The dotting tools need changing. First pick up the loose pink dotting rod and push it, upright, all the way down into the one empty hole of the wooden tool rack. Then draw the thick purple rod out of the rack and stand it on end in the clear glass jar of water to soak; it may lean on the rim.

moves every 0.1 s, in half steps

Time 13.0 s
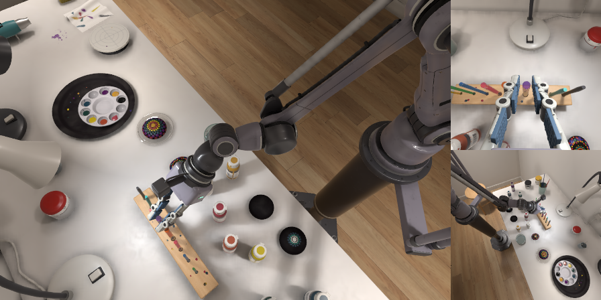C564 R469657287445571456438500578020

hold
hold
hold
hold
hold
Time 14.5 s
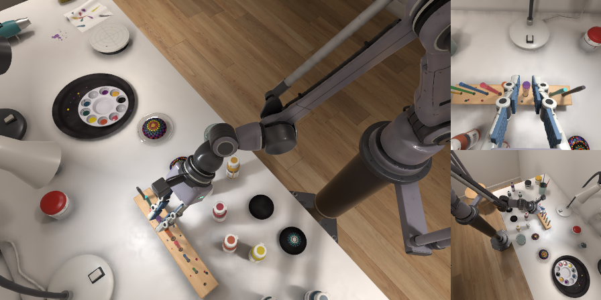C564 R469657287445571456438500578020

hold
hold
hold
hold
hold
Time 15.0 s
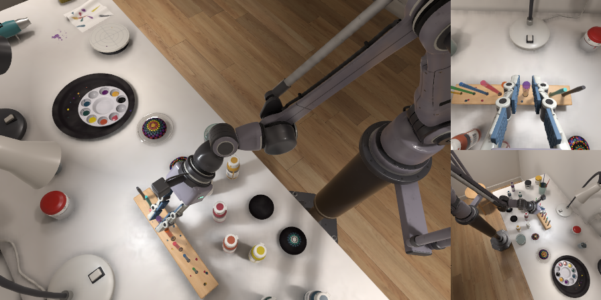C564 R469657287445571456438500578020

hold
hold
hold
hold
hold
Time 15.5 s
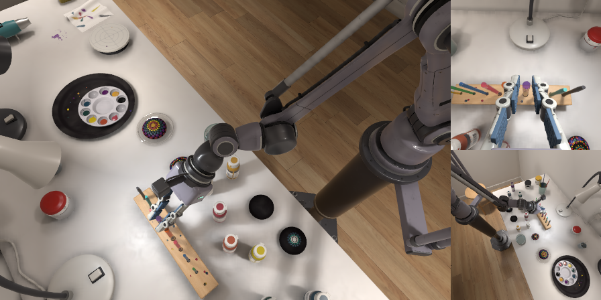C564 R469657287445571456438500578020

hold
hold
hold
hold
hold
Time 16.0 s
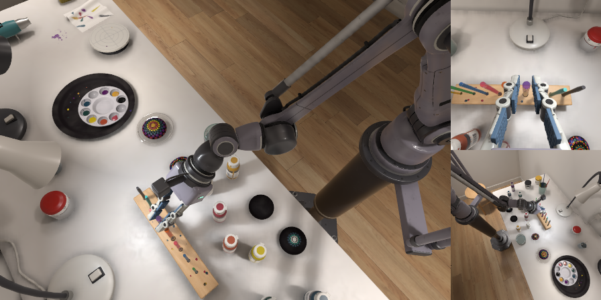C564 R469657287445571456438500578020

hold
hold
hold
hold
hold
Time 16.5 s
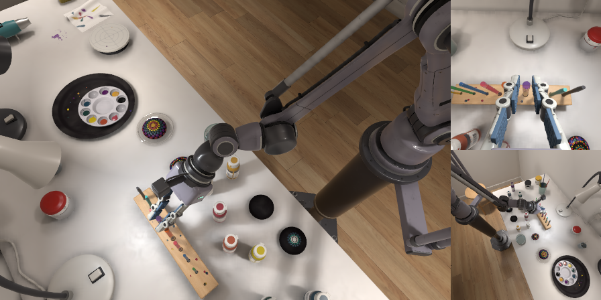C564 R469657287445571456438500578020

hold
hold
hold
hold
hold
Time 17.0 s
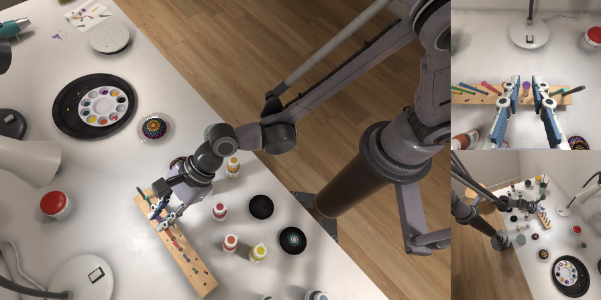C564 R469657287445571456438500578020

hold
hold
R500500500500500500480
hold
hold
hold
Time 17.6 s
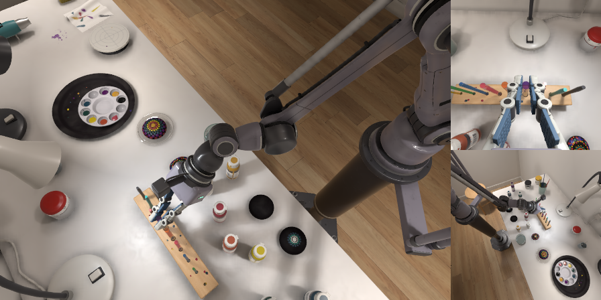C564 R469657287445571456438500578010

R500492500
R500476500
R502456502
R502438502
R506428515
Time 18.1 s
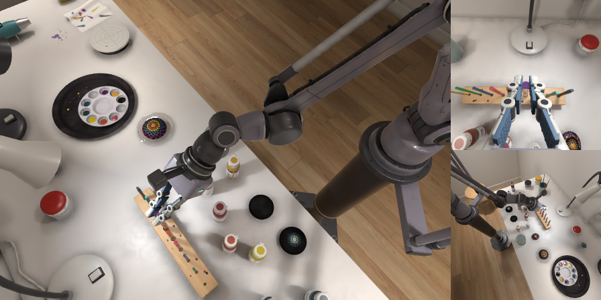C564 R469646287445571456438500578010

R516432540
R525448567498502502500
R534468586498504502500
R539480596500504500500
R540486600500504500500
